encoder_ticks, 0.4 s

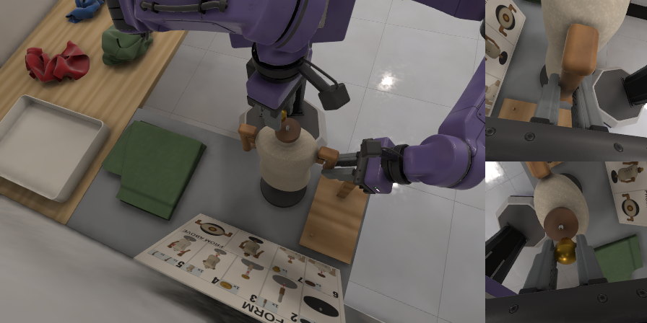R joints 120 13 91 68 62 139 -51, 505 -31 1154, 0 0 -100, 84 -55 0, 27. L joints 105 38 74 78 124 87 -105, 546 81 999, -22 -70 -68, -95 31 -1, 20. Torso joints 684. Base. Camera 757 -38 1559, -38 -12 -92, -3 99 -12
3419,2201,3085,2817,2752,3631,1462,27,3245,2486,2891,2931,3454,3041,850,20,684,0,0,2048

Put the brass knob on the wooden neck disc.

3420,2189,3090,2807,2752,3629,1457,1,3245,2486,2891,2932,3454,3041,850,0,684,0,0,2048
